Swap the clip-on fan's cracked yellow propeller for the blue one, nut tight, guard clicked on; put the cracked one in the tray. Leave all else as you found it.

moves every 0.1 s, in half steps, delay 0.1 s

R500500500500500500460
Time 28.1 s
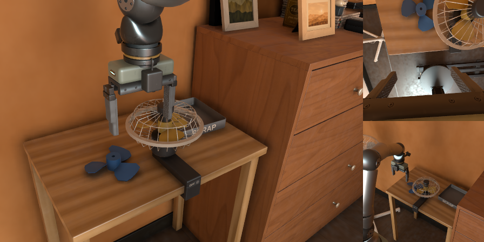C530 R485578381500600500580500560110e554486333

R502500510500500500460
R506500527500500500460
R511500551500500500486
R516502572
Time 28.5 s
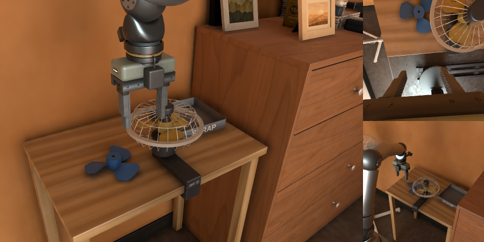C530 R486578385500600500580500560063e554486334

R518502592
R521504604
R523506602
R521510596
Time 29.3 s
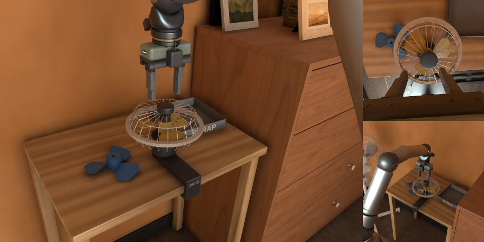C530 R494581423500600500580500560063e549496355

R502514518
R501508506
hold
hold
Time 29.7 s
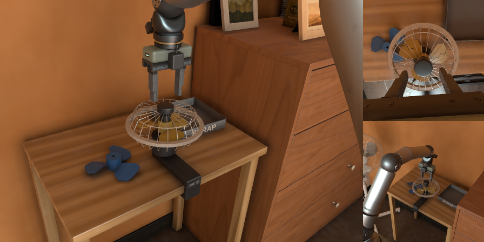C530 R494584426500600500580500560063e548498358

hold
R500508498
R500516498
R500528500
R500536500
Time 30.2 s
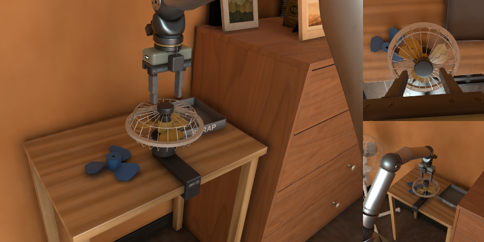C530 R494585426500600500580500560063e548499358

R498532500
R500520500
R500508500
hold
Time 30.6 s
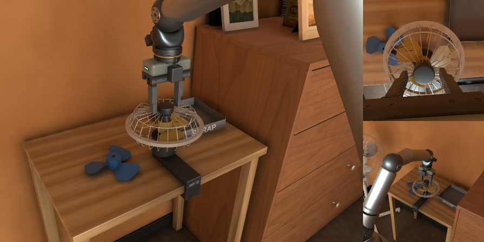C530 R494592426500600500580500560063e547500360

R500500500500500500460
R500500500500500500460
R500500500500500500460
R500500500500500500490
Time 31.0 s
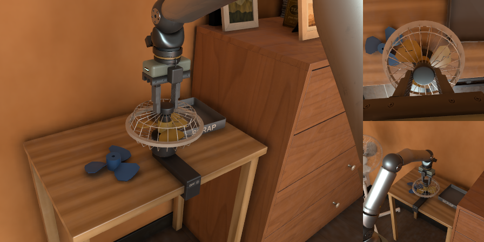C530 R494592426500600500580500560042e547500360

R500500500500500500490
R500500500500500500490
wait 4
R500494500
R500490500
R500484500
R500478500
R500470500
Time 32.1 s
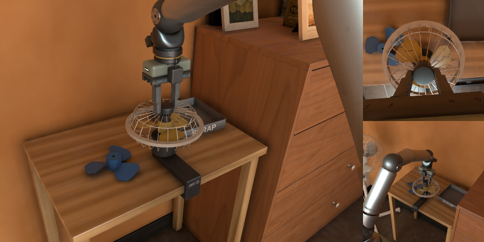C530 R494592426500600500580500560041e547500360

R502480500
R515472505
R535460511
R566464520
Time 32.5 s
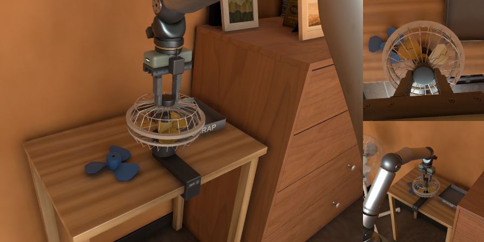C530 R496585426500600500580500560041e549498358

R590476525
R603486530
R605494532
R605498532
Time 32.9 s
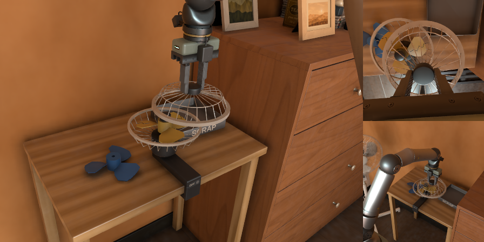C530 R514579431500600500580500560041e557495356

R603502530
R596512528
R586528526
R562550519
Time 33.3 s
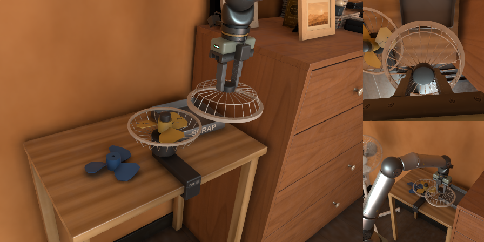C530 R537580438500600500580500560041e565493357

R538570512
R517584504
R504588501
R500584500
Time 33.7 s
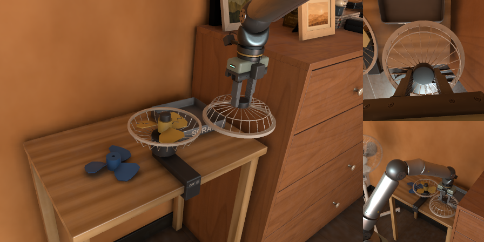C530 R546595441500600500580500560041e567497363

R500574500
R500560500
R498550498
R498538498
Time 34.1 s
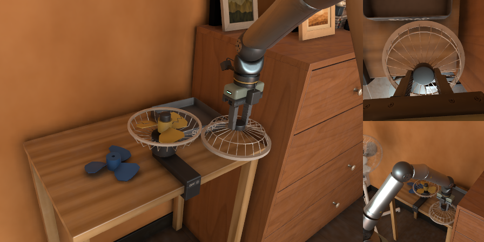C530 R546612441500600500580500560041e566502369

R500528500
R500518500
R500508500
hold
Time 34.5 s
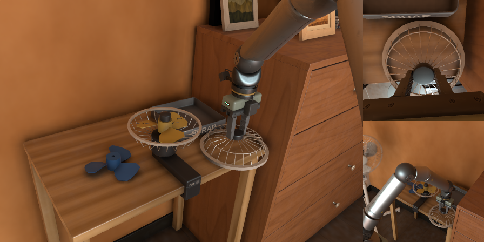C530 R546619441500600500580500560041e565504372

hold
R500502500500500500521
hold
hold
hold
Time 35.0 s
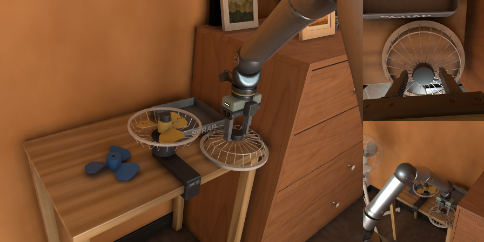C530 R546619441500600500580500560062e565504372

R500492500
R500480500
R496464499500510500485
R487450495500528500500
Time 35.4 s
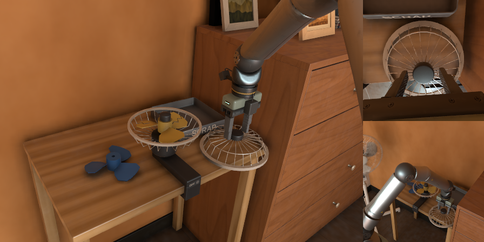C530 R546617441500600500580500560062e565504371

R469444490500554500500
R452446488500584500500e471482470
R437454483500602500500
R430462479500608500500
